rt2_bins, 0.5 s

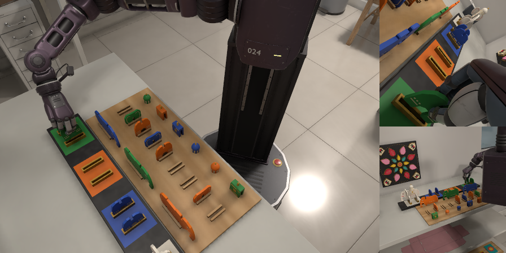R 396 -504 862, 19 -7 -98, 55 83 4, 2, tips 13 30 104, 20 44 105, 5 44 105, -9 36 47, -18 35 43. Base. Camera 791 -7 1536, -59 -19 -79, -29 96 -1

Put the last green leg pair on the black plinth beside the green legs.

0 127 128 124 128 124 125 255 128 128 128 128 128 128 128 128 128 128 128 128 128 128 128 128 128 128
